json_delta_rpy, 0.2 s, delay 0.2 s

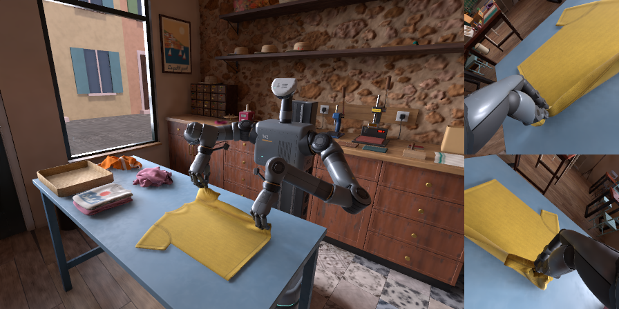R 525 -122 129, -26 1 -97, 97 -1 -26, 0, tips 15 41 124, 23 47 124, 6 52 126, -13 48 121. L 519 163 56, -26 0 -97, -97 1 26, 0, tips 16 -38 124, 24 -51 125, 6 -50 125, -13 -48 121. Base. Camera 1197 547 562, -75 -59 -30, -62 78 2

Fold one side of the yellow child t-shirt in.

{"right": {"position": {"x": 24.5, "y": -0.3, "z": -15.9}, "rotation": {"roll": 0.0, "pitch": 2.0, "yaw": 0.1}}, "left": {"position": {"x": 5.8, "y": 0.0, "z": -3.7}, "rotation": {"roll": 0.0, "pitch": 2.3, "yaw": 0.0}}}
